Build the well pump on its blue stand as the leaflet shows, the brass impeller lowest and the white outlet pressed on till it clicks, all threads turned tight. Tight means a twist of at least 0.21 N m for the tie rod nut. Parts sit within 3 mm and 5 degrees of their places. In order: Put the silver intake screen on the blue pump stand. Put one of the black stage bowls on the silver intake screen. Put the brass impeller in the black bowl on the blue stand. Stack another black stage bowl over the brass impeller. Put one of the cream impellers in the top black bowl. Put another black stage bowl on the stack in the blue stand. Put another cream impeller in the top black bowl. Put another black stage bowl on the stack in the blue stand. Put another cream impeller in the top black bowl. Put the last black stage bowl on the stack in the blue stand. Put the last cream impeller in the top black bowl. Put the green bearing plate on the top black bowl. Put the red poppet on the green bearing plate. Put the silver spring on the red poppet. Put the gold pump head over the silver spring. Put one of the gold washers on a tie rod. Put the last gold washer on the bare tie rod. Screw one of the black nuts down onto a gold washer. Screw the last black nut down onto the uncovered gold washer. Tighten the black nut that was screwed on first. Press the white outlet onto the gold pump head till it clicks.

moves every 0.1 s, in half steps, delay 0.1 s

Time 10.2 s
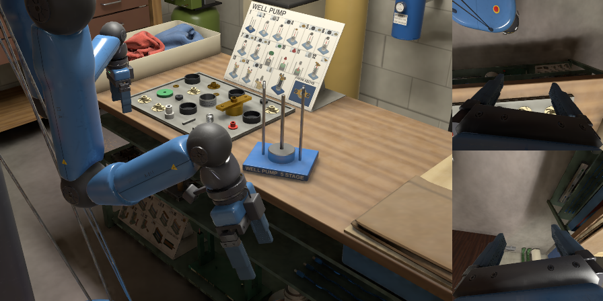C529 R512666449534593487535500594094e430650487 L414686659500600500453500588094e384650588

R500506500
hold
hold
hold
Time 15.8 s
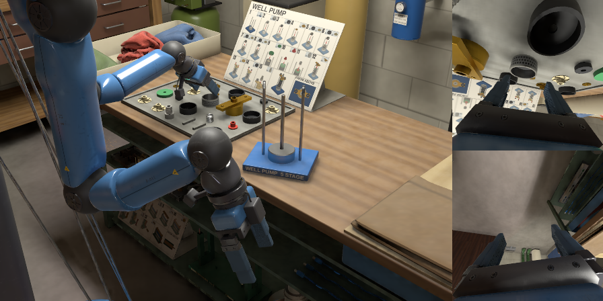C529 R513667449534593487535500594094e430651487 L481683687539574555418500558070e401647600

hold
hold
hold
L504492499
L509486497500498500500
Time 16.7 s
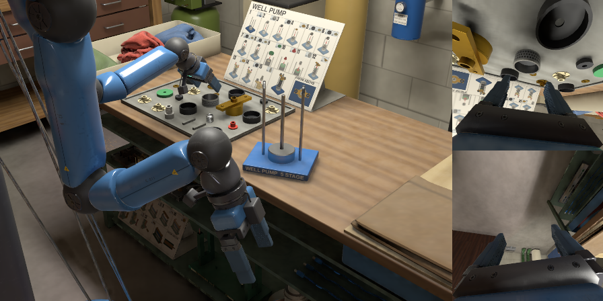C529 R513667449534593487535500594094e430651487 L483680687537574556416500554070e403646601

L507492499
hold
hold
L500510500
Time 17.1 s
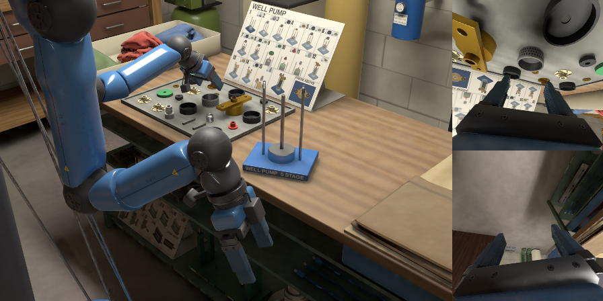C529 R513667449534593487535500594094e430651487 L485678687536574556416500554070e404646601

L501526499
L501542499
L503552500
L500544500
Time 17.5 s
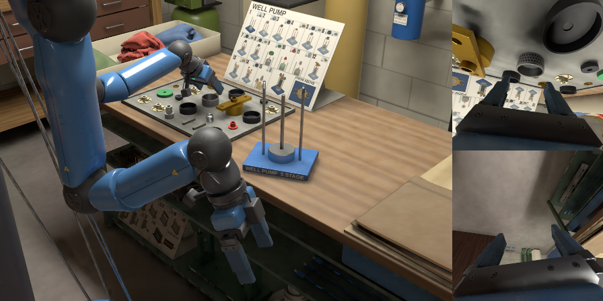C529 R513667449534593487535500594094e430651487 L485684687536574556416500554070e404646601

L500528500
L499512499
L500502500
hold
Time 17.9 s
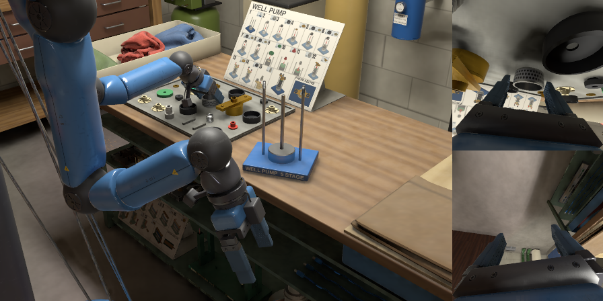C529 R513667449534593487535500594094e430651487 L485691687536574556416500554070e404646601

L500500500500500500482
hold
hold
hold
hold
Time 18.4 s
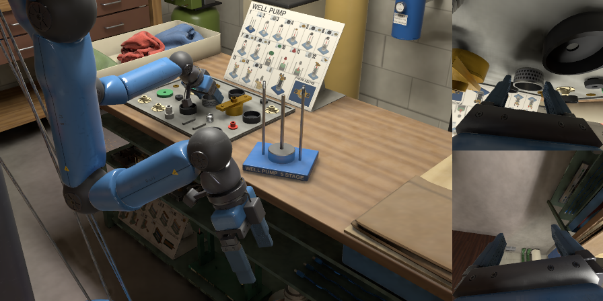C529 R513667449534593487535500594094e430651487 L485691687536574556416500554058e404646601

hold
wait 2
L500484500
L500468497
L502454487
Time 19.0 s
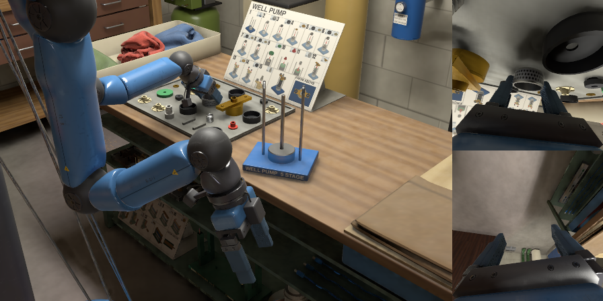C529 R513667449534593487535500594094e430651487 L485690687536574556416500554057e404646601

L504450469500498500500
L510452441
L515456417500498500500
L518458403501498499500
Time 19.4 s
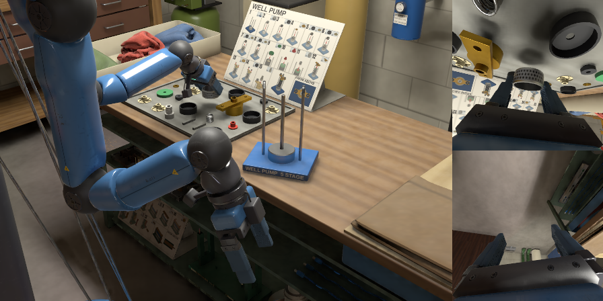C529 R513667449534593487535500594094e430651487 L486680679536574557415500553057e402647598

L519462397500498497500
L519464397499498499500
L520462399500496500500
L518464400501496499500
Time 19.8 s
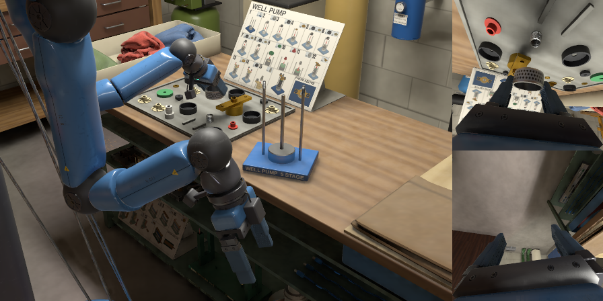C529 R513667449534593487535500594094e430651487 L490671658536574557415501552057e400649590

L520462399
L519462397499498499500
L519462397499498499500
L520464399501496499500
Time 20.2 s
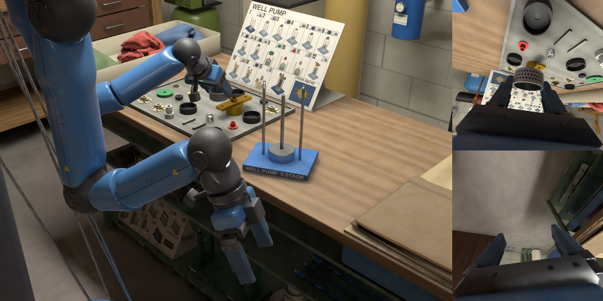C529 R513667449534593487535500594094e430651487 L494662633535573559413502550057e401649584

L521464397501496499500
L521464397
L526462399499496499500
L530462400
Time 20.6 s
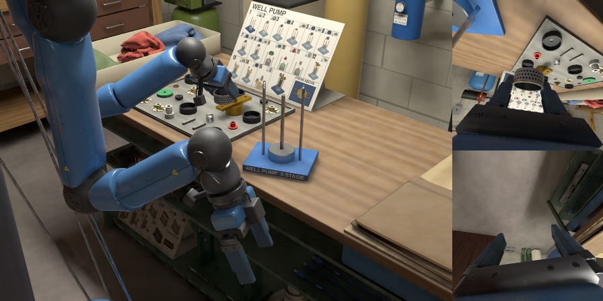C529 R513667449534593487535500594094e430651487 L498655613534572560412502548057e406648580

L534462402500496500500
L544462409500494500500
L556462417499492501500
L570462428499490501500
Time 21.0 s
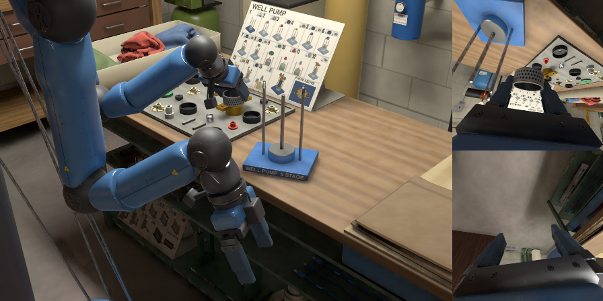C529 R512667449534593487535500594094e430651487 L506647592532572561410502544057e419643572

L581462443499490501500
L586464460497492503500
L584470476497492503500
L565482493
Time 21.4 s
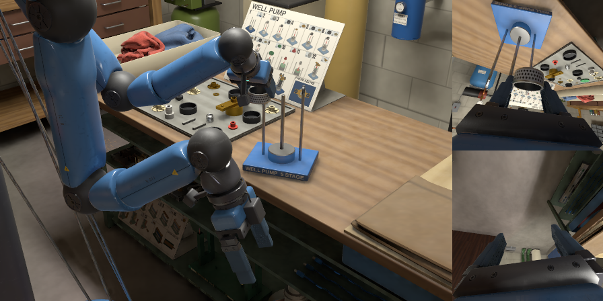C529 R513667449534593487535500594094e430651487 L525638578525574563407500536057e442625562

L539492507499498501500
L517498509
hold
hold
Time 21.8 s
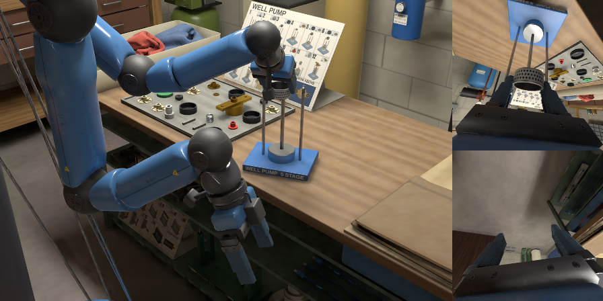C529 R513667449534593487535500594094e430651487 L533636579523574563406500534057e447620562

hold
L503500509
L508504520
L512508536
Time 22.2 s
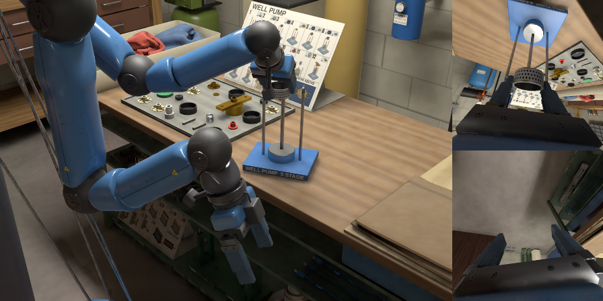C529 R513667449534593487535500594094e430651487 L533637580523574563406500535057e447620563

L514510544
L512510539
L508506526
L504500513
